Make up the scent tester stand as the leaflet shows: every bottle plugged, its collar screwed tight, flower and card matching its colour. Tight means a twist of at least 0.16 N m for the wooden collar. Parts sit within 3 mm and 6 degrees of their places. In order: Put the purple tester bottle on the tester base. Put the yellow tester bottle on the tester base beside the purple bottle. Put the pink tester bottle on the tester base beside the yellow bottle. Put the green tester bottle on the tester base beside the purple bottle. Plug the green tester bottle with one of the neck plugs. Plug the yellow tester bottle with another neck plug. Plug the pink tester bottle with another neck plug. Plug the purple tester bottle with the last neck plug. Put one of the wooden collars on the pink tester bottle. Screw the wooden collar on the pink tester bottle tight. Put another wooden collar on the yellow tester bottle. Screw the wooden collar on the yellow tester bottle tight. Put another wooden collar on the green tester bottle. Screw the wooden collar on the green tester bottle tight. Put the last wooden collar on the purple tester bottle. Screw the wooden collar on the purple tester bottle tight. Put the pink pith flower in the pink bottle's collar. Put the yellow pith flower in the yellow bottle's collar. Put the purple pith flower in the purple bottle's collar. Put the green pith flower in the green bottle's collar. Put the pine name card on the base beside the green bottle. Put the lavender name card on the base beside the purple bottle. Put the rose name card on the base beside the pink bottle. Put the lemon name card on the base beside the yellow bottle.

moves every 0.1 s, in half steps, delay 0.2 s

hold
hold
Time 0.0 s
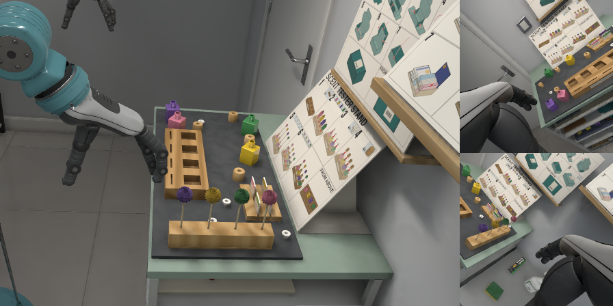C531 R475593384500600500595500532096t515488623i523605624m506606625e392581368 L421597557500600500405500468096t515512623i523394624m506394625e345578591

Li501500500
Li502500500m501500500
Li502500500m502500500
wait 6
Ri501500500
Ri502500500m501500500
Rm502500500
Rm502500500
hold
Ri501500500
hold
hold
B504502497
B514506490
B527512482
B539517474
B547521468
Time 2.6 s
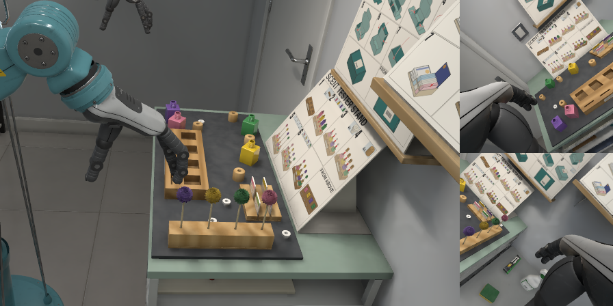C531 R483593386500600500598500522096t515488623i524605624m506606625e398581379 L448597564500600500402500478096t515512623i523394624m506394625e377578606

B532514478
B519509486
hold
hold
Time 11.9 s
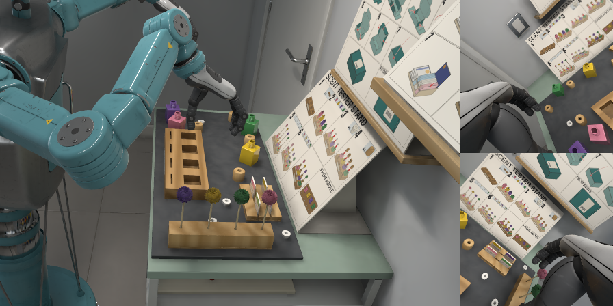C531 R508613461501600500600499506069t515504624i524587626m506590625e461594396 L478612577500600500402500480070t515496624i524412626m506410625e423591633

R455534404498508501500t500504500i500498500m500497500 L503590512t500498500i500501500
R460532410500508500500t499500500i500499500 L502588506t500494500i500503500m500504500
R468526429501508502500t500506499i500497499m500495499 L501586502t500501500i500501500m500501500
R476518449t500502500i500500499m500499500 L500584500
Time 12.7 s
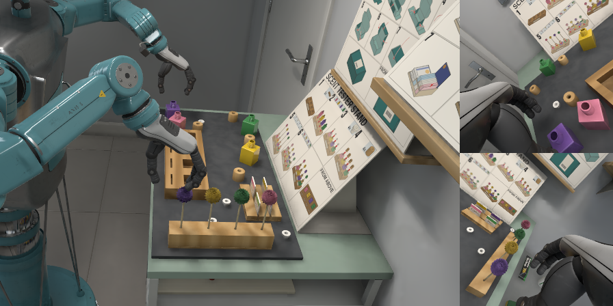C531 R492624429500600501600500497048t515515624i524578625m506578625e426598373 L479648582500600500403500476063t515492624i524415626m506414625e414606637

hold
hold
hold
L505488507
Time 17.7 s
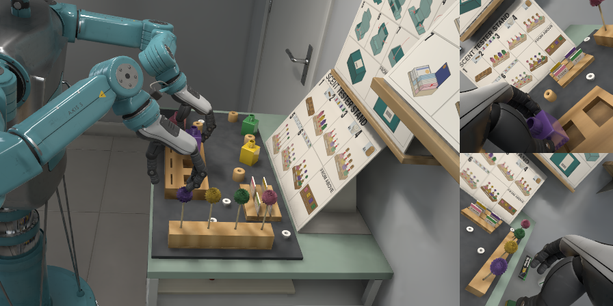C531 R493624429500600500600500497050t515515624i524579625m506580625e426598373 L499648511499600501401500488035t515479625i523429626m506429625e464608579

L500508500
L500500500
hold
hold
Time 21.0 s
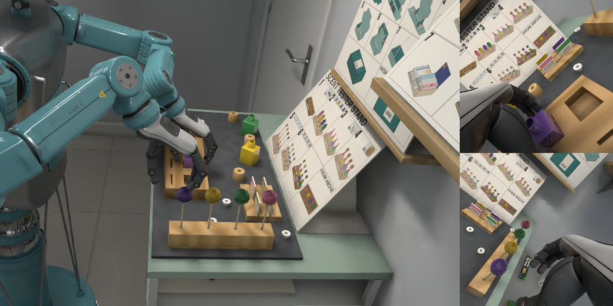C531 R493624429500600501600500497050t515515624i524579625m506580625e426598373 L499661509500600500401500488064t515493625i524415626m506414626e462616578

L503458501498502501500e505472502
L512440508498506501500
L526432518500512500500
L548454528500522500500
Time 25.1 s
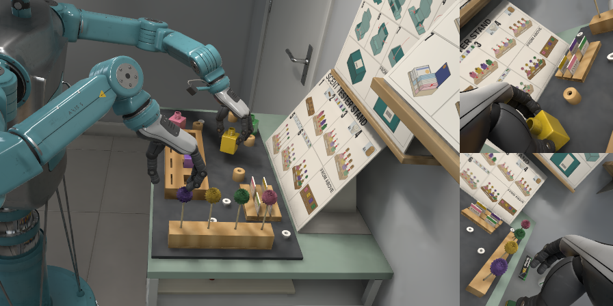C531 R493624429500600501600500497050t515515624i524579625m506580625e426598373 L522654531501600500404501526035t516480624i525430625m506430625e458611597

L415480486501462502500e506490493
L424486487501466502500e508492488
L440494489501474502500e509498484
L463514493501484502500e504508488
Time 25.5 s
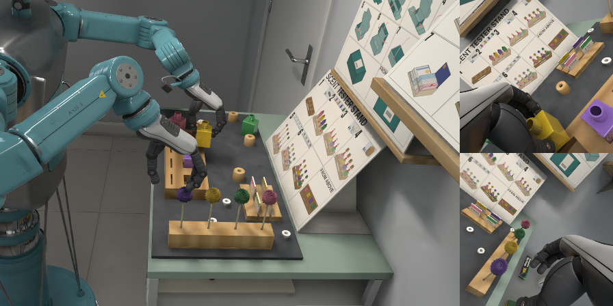C531 R493624429500600501600500497050t515515624i524579625m506580625e426598373 L504650528501600500400501499035t516480624i525430625m506430625e457610598

L483528496501492502500
L495522498
hold
hold
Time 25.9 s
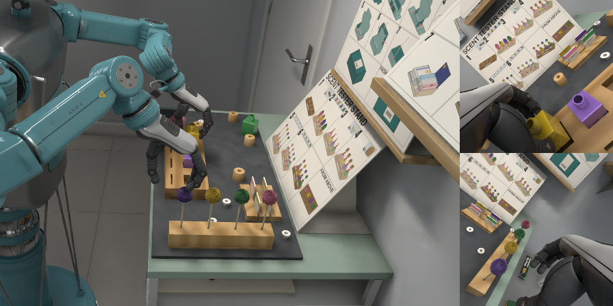C531 R493624429500600501600500497050t515515624i524579625m506580625e426598373 L497653527500600500401500488035t516480624i525430625m506430625e458612596

hold
L500504500504502500500
L502508499506502500500
L502512499504502500500
L500514500
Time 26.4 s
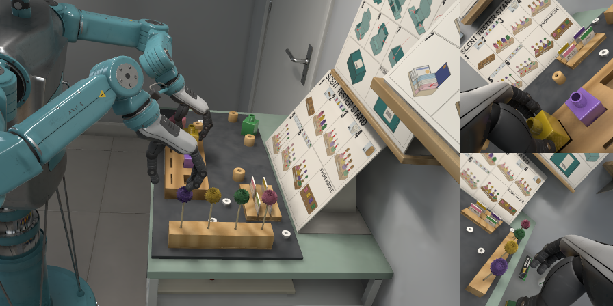C531 R493624429500600501600500497050t515515624i524579625m506580625e426598373 L497654527500600502401500489035t516480624i525430625m506430625e458612595

L500518500
L500522500
L500522500
L500518500
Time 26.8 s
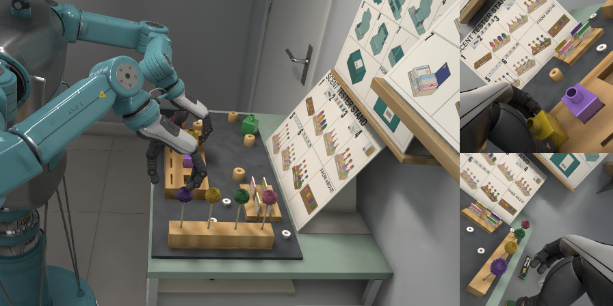C531 R493624429500600501600500497050t515515624i524579625m506580625e426598373 L497658527500600503401500489035t516480624i525430625m506430625e458614595

L500510500
hold
hold
L500502500t502482496i498509498m500509497
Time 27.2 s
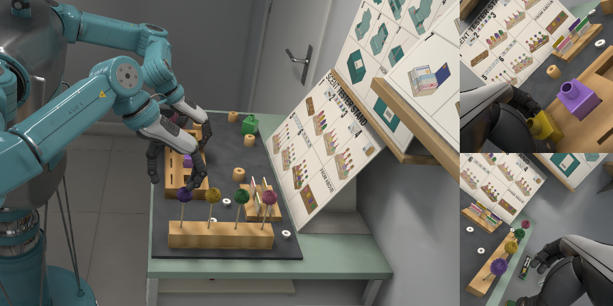C531 R493624429500600501600500497050t515515624i524579625m506580625e426598373 L497661527500600503401500489035t516480624i524430625m507430625e458616595

Lt500501500i500501500m500501500
Li500499500m500499500
Lt500501500i500498500m500498500
L498502501t500501500i500498500m500498500
Lt500502500i500497500m500497500
Lt500507500i500491500m500491500
Lt500510500i500487500m500487500
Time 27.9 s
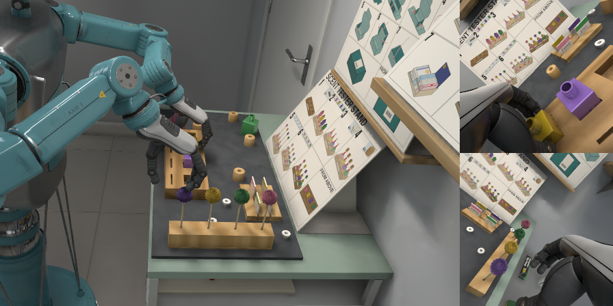C531 R493624429500600501600500497050t515515624i524579625m506580625e426598373 L497661527500600503401500489041t516483625i524427626m507427625e458616595

hold
hold
Li499499500
hold
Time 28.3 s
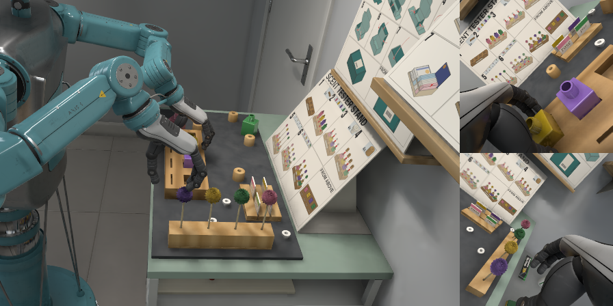C531 R493624429500600501600500497050t515515624i524579625m506580625e426598373 L497661527500600503401500489062t515492625i524415626m507415625e457616595

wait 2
Lt500499500
hold
L500490500
L500472500
L497462510500504500500
L491466525500510500500
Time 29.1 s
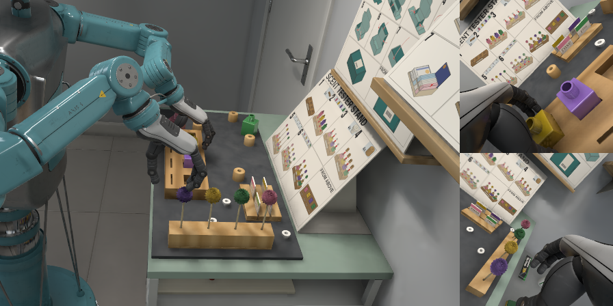C531 R493624429500600501600500497050t515515624i524579625m506580625e426598373 L497660527500600503401500489063t516492625i523414626m507414625e458616595

L482478548498518501500e471482563
L476488570498526501500e448482592
L469494585498532501500
L467494591498536501500
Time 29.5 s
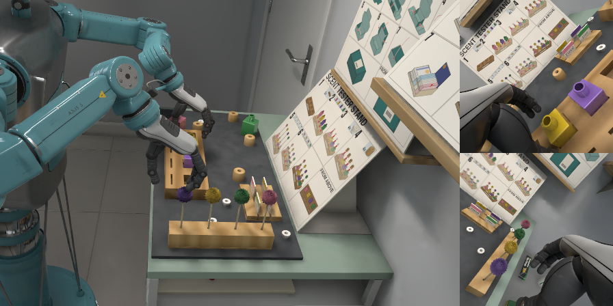C531 R493624429500600501600500497050t515515624i524579625m506580625e426598373 L495653532500600503400500497063t516492625i523414626m507414625e455612602

L467496591498536501500
L470496587496534501500
L473496573496528501500
L480496553498520501500
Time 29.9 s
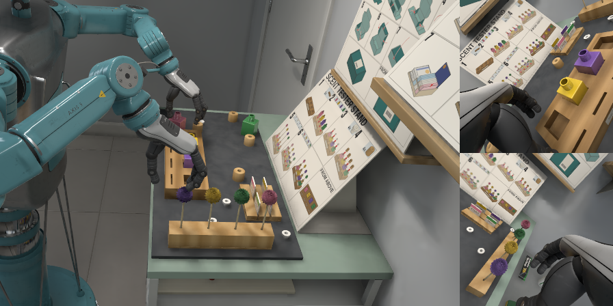C531 R493624429500600501600500497050t515515624i524579625m506580625e426598373 L489652551501600501403501522063t516492625i523414626m507414625e437610624

L489500532501512502500
L497500514501506502500
hold
hold
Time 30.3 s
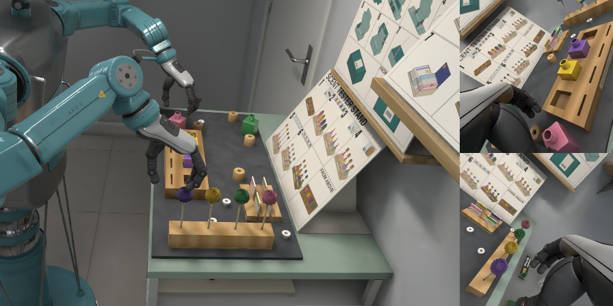C531 R493624429500600501600500497050t515515624i524579625m506580625e426598373 L485651563501600500407501538063t516492625i523414626m507414625e422607634

hold
L499516498t500496500i500504500m500505500
L499530498
L500542500t500496500m500505500
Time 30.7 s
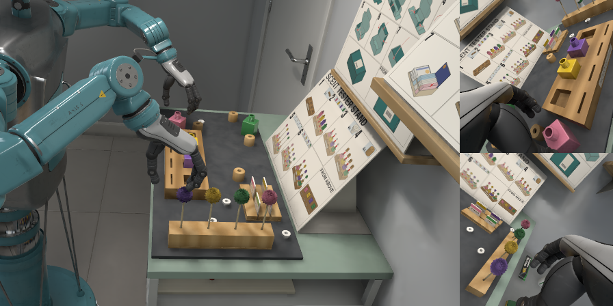C531 R493624429500600501600500497050t515515624i524579625m506580625e426598373 L485652564500600500408500538063t516492625i523414626m507414625e421607634

L500546500t499496500i500504500m500505500
L500540500t499496500i500504500m500505500
L500530500t500496500i500505500m500505500
L500518500t500496500i500505500m500505500
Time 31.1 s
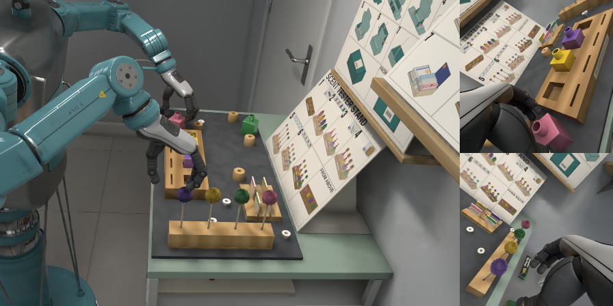C531 R493624429500600501600500497050t515515624i524579625m506580625e426598373 L484661563500600500408500538052t515487625i523420626m507421625e421611634

Lt500496500i500506500m500505500
Lt500496500i500506500m500505500
Lt500496500i500506500m500502500
Lt500495500i500506500m500499500
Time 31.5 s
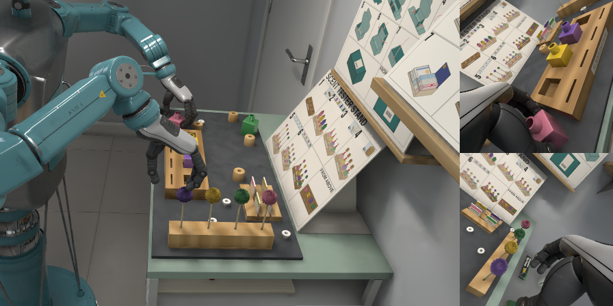C531 R493624429500600501600500497050t515515624i524579625m506580625e426598373 L485664563500600500408500538041t515482625i523426626m507427625e421613633

Lt500493499i500504499m500504499
Lt501480495i499510497m499510497
L500496500t503469490i498516495m499516494
L500478500t503467489i498517495m499516494e503484501
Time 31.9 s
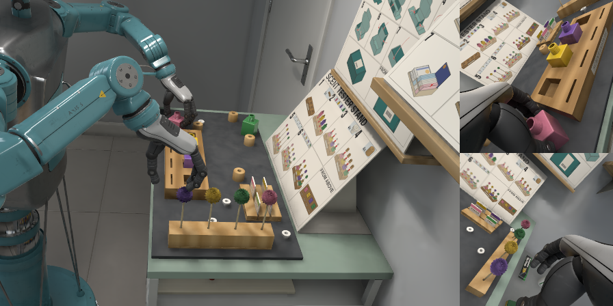C531 R493624429500600501600500497050t515515624i524579625m506580625e426598373 L485664563500600500408500538037t515481625i524429626m507428625e421613633

L500456500t504466489i498519495m499517494
L502428495500498500500
L506410489500492500500
L515410477500482500500
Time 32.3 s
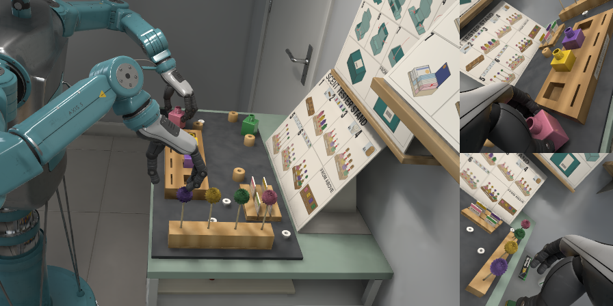C531 R493624429500600501600500497050t515515624i524579625m506580625e426598373 L484657563500600500408500538035t515479624i523429625m506429625e421610634

L521426466500472500500
L524452458500466500500
L525476455500464500500e571482450
L526496453500462500500e570488444
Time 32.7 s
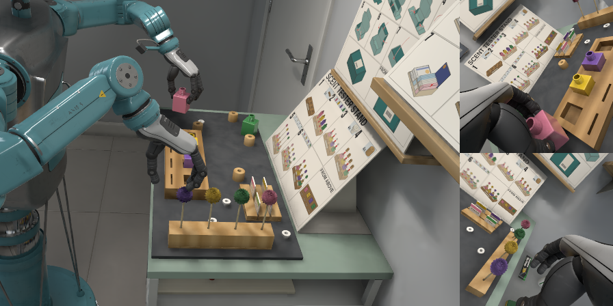C531 R493624429500600500600500497050t515515624i524579625m506580625e426598373 L488640558500600500403500523035t515479625i523430626m506430625e429604630

L525514455500464500500
L521542461502470499500
L517564472502478499500
L509562486500486500500
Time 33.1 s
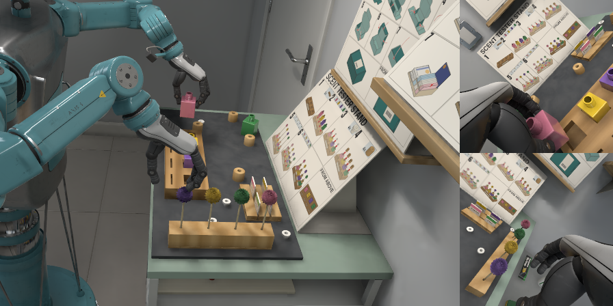C531 R493624429500600500600500497050t515515624i524579625m506580625e426598373 L493641548500600500400500497035t515479625i523430626m506430625e444602618

L502548495
L499526498
Lt502466488
hold
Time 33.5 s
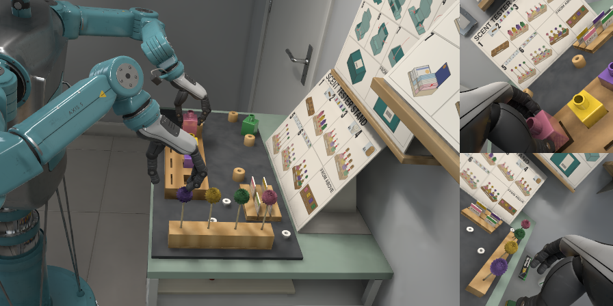C531 R493624429500600500600500497050t515515624i524579625m506580625e426598373 L495653545499600500401499488035t515479625i523430626m506430625e448609612

hold
L501504502
L501508502
L501512502
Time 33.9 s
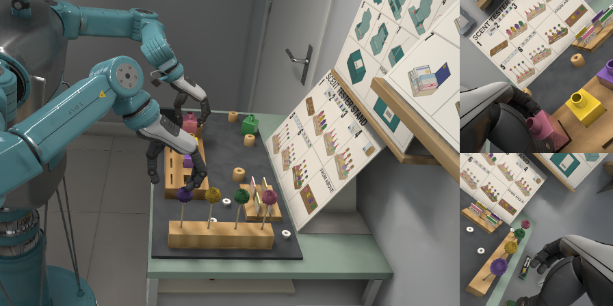C531 R493624429500600501600500497050t515515624i524579625m506580625e426598373 L495653545500600500401500488035t515479624i523430626m506429625e448610612

L500512500
L500518500
L500524500499502498500e497506503
L500524500
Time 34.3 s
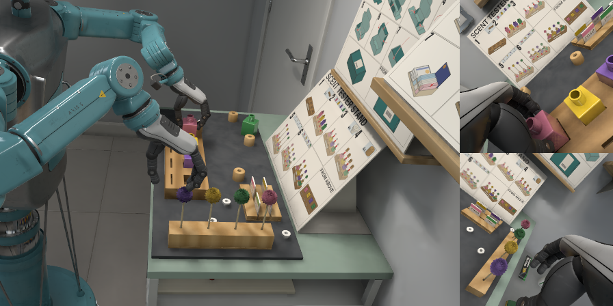C531 R493624429500600501600500497050t515515624i524579625m506580625e426598373 L495656545500600500401500488035t515479624i523430626m506429625e448611613

L500516500
L500510500
hold
hold
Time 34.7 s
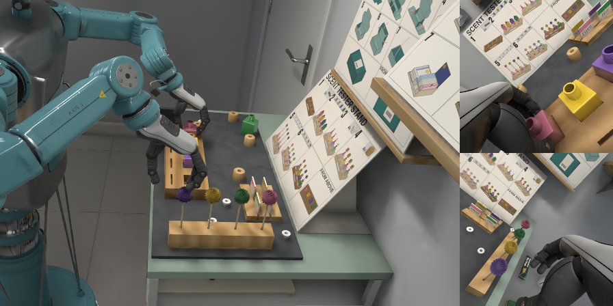C531 R493624429500600501600500497050t515515624i524579625m506580625e426598373 L495661545500600500401500489035t515479624i523430626m506429625e447613613

L500500500t502474493i499514496m500512496
Lt501491498i500505499m500504499
L500502500t500501500i500499500m500499500
Lt500501500i500499500
Lt500501500i500498500m500498500
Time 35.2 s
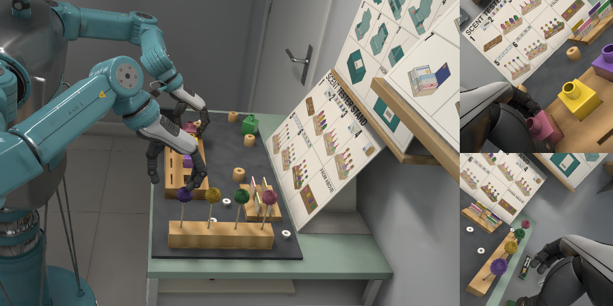C531 R493624429500600501600500497050t515515624i524579625m506580625e426598373 L495661545500600500401500489036t515480624i524429626m506429625e447613613

Lt500501500i500498500m500498500
Lt500505500i500494500m500494500
Lt500510500i500490500m500490500
Lt500510500i500489500m500489500
hold
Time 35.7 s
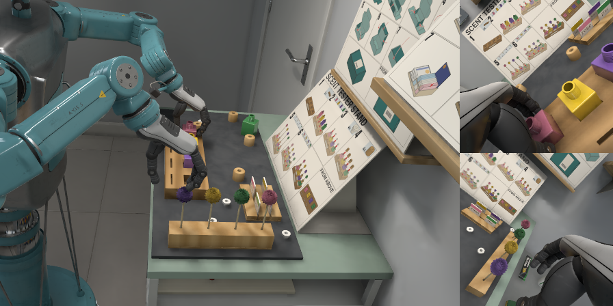C531 R493624429500600501600500497050t515515624i524579625m506580625e426598373 L495661545500600500401500489046t515485624i524424626m506424625e447613613

Lt501502500
hold
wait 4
L500496500
L500478500
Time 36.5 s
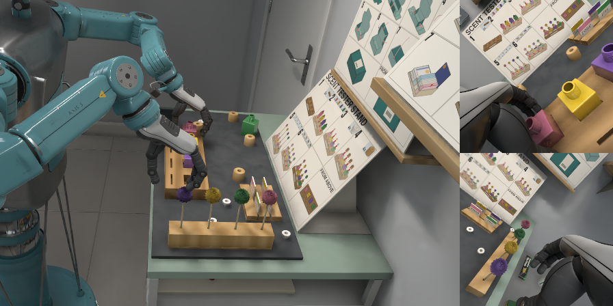C531 R493624429500600501600500497050t515515624i524579625m506580625e426598373 L495661545500600500401500489063t515492624i524415626m506414625e447613613

L503456501
L514438509500504500500
L529434519501510502500
L555454534501518502500
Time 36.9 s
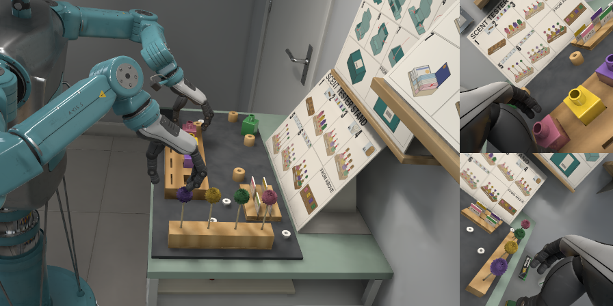C531 R493624429500600501600500497050t515515624i524579625m506580625e426598373 L496655546501600500401500490063t515492624i524415626m506414625e448611613

L577482549500526500500e481484523
L589502557498530501500
L593510560499532498500
L595514559499532498500
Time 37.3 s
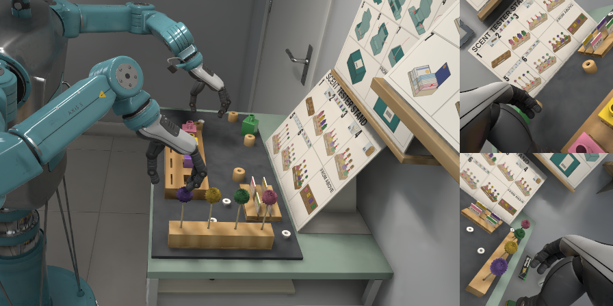C531 R493624429500600501600500497050t515515624i524579625m506580625e426598373 L509647554499600500400499505063t515492624i524415626m506414625e445605616

L595516559499532498500
L592516558499530498500
L584514555501528497500
L566512541501522497500
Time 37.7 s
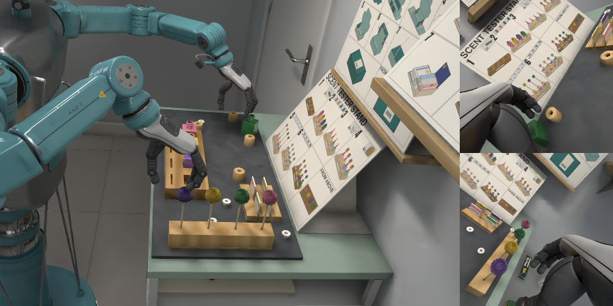C531 R493624429500600501600500497050t515515624i524579625m506580625e426598373 L529649566499600500404499528063t515492624i524415626m506414625e446607616

L545508527501514497500
L522506513500508500500
L506502504
hold
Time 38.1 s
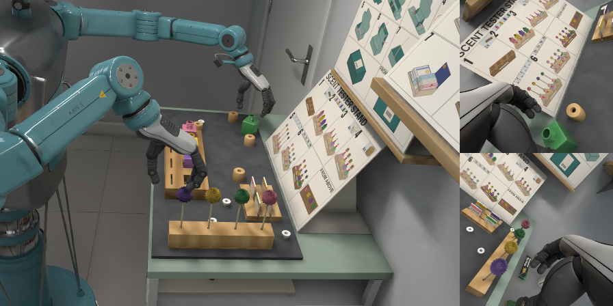C531 R493624429500600500600500497050t515515624i524579625m506580625e426598373 L541651574500600500409500541063t515492624i524415626m506414625e452608608

hold
L501514502t500494500i500504500m500505500
L501530502502498499500
L500542500i500504500m500505500e496512501
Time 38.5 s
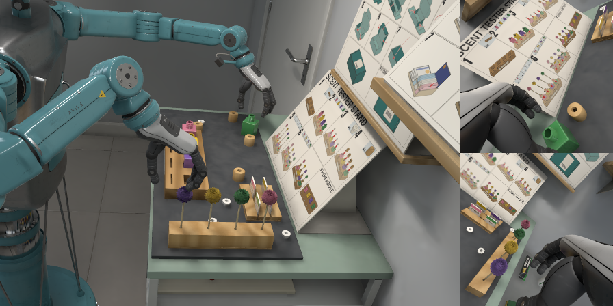C531 R493624429500600501600500497050t515515624i524579625m506580625e426598373 L542652574500600500409500542063t515492624i524415626m506414625e452608607

L500546500t500496500i500504500m501505500
L499540503t500496500i500505500m501505500
L498530501t500496500i500505500m500505500
L500516500t500496500i500505500m500505500
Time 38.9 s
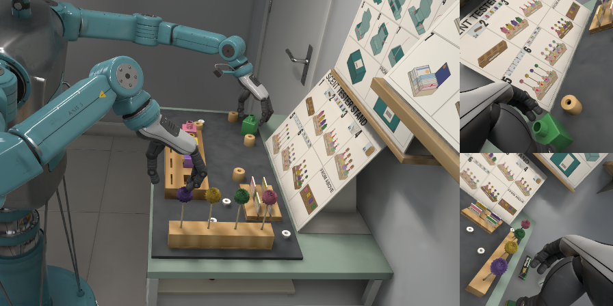C531 R493624429500600501600500497050t515515624i524579625m506580625e426598373 L542661574500600501409500541050t516486624i524420626m506421625e452611607

Lt500496500i500506500m500505500
Lt500496500i500506500m500505500
Lt499496500i500506500m500499500
Lt500495499i500504499m500503499
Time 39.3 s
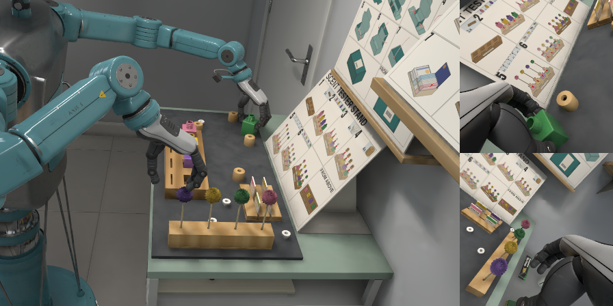C531 R493624429500600501600500497050t515515624i524579625m506580625e426598373 L542664574500600500409500541040t516481624i524427626m507427625e452613607

Lt501482496i499509498m499509497
Lt503470491i498515496m499515495
L500496500t503467489i498517495m499516494
L500478500t503466489i498519495m500517495
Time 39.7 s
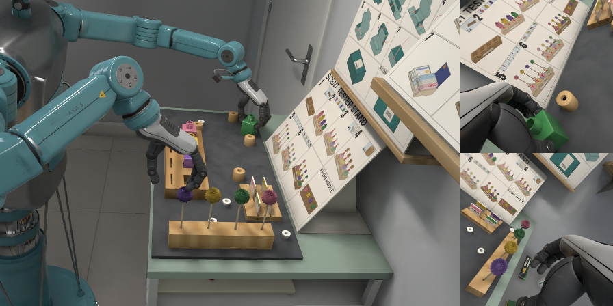C531 R493624429500600501600500497050t515515624i524579625m506580625e426598373 L542664574500600500409500541036t515479624i524429626m506428625e452613607

L499456496t503467489m500517494
L491436478500496500500
L481428458500492500500
L469444433500488500500
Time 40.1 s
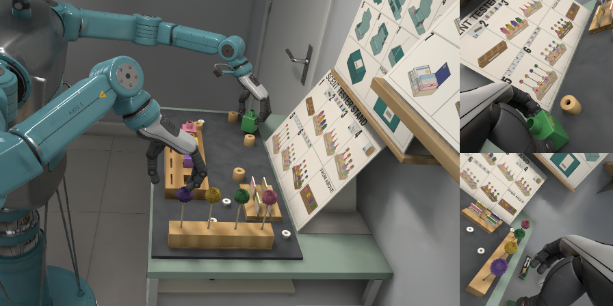C531 R493624429500600501600500497050t515515624i524579625m506580625e426598373 L541658574500600500409500541035t515479624i524429626m507429625e452611607

L459466413500484500500e504476499
L455480402500482500500e509480490
L454486400500482500500e515486479
L454490400498482501500e522490468
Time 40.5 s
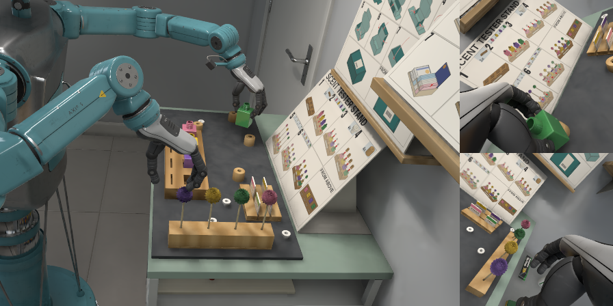C531 R493624429500600501600500497050t515515624i524579625m506580625e426598373 L534647558500600501405500532035t515479624i524429626m507429625e452605608

L454486400498482501500
L454488400498482501500
L454490400500482500500
L454488400500482500500
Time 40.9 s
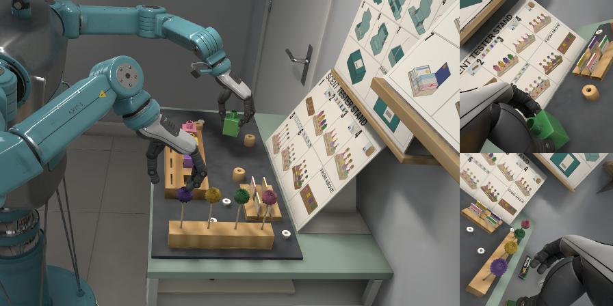C531 R493624429500600500600500497050t515515624i524579625m506580625e426598373 L524645537500600500402500519035t515479624i524429626m507429625e456603602

L454486400500482500500e530484424
L454486400500480500500t504466488e527482416
L454490400501480502500e521486408
L455494402501482502500e515490403
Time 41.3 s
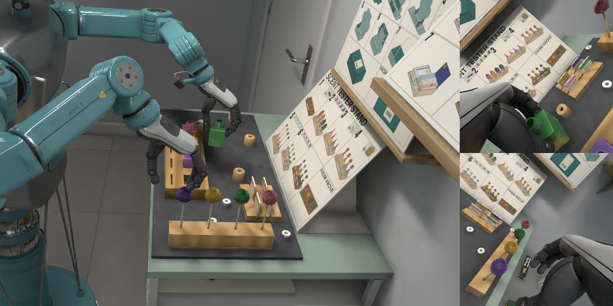C531 R493624429500600500600500497050t515515624i524579625m506580625e426598373 L513642516501600500400501505035t515479624i524429626m507429625e462601588

L457502407500484500500e510494406
L464528426500488500500e504502428
L477552449500490500500e500516446
L487556473e499524470
